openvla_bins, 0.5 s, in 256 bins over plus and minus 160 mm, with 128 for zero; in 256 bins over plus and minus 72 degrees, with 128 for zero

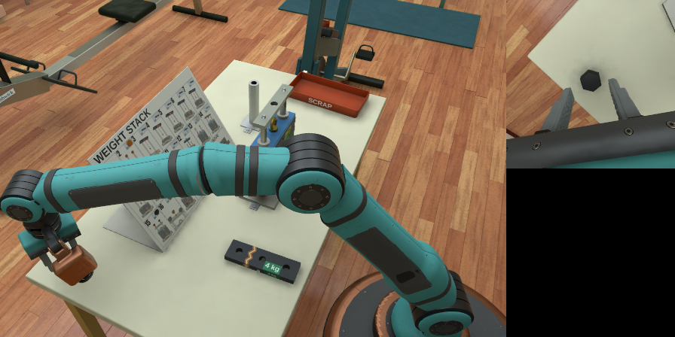R -443 212 1004, 0 71 71, 79 -43 43, 51. Base. Camera 914, 0 -71 -71

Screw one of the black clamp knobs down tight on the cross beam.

128 141 141 128 128 128 118 128 128 128
